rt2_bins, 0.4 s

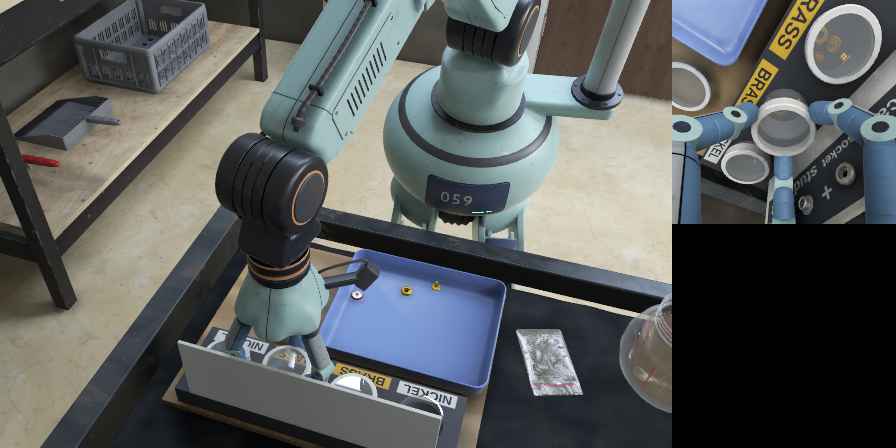R 554 -209 73, 0 0 -100, 100 -9 0, 49, tips 0 -32 146, 28 15 146, -29 17 146. Base. Camera 982 -84 668, -74 -12 -66, -16 99 0

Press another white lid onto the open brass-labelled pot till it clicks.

0 128 128 121 128 128 128 194 128 128 128 128 128 128 128 128 128 128 128 128
